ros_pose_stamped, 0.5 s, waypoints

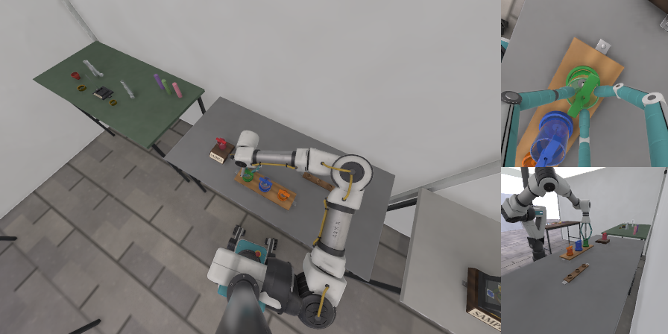R 480 149 88, -1 0 -100, 98 -20 -1, 31, tips 0 -22 199, 19 11 200, -19 11 200. Base. Camera 136 17 944, 40 14 -91, 33 -95 0
pose: {position: {x: 0.4801, y: 0.1493, z: 0.0882}, orientation: {x: -0.775, y: -0.632, z: 0.001, w: 0.003}}
gripper: {position: 0.0313}
thumb: {thumb_x: 0.0000, thumb_y: -0.0221, thumb_z: 0.1993}
index: {index_x: 0.0189, index_y: 0.0110, index_z: 0.1997}
middle: {middle_x: -0.0191, middle_y: 0.0111, middle_z: 0.1997}
base: {forward: 0.0000, left: 0.0000, turn_left: 0.000}

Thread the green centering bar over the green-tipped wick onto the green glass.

pose: {position: {x: 0.4795, y: 0.1486, z: 0.1232}, orientation: {x: -0.775, y: -0.632, z: 0.001, w: 0.003}}
gripper: {position: 0.0552}
thumb: {thumb_x: 0.0000, thumb_y: -0.0358, thumb_z: 0.1994}
index: {index_x: 0.0312, index_y: 0.0185, index_z: 0.1996}
middle: {middle_x: -0.0314, middle_y: 0.0182, middle_z: 0.1997}
base: {forward: 0.0000, left: 0.0001, turn_left: 0.000}
